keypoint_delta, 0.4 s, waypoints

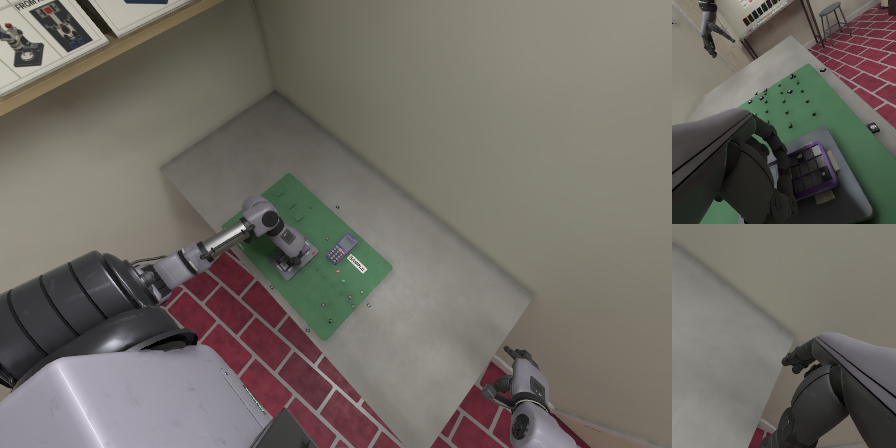R 416 758 -90, 0 100 0, 70 0 71, 96, tips 15 -12 123, 26 105 124, 5 106 125, -16 106 122, -40 102 103. L -148 860 237, -3 100 -4, -82 0 58, 1, tips 15 -34 108, 22 -56 110, 5 -45 65, -12 -42 57, -28 -39 52. Base. Head 45 68. Camera 889, 0 92 38, 100 0 0

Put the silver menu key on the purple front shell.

R500500499500501501499500502t500500500i500500500m500500500r500500500 L500500500496500504503500498t500503500i500496500m500500502r500500501l500500500 B500500500
